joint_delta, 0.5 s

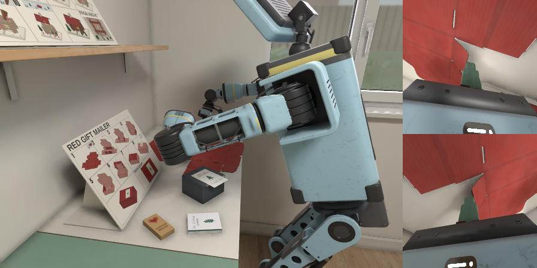R joints 96 41 -87 59 104 -67 0, 620 -309 52, 8 36 -93, -22 92 34, 0. L joints 87 27 -81 95 -120 68 -96, 533 50 50, 26 -27 -93, -22 92 -33, 0. Torso joints 450. Base. Camera -61 934 535, 45 -83 -34, -87 -49 2

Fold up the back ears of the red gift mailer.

R521497470599484531602500 L522406501421508512506500 B500500500
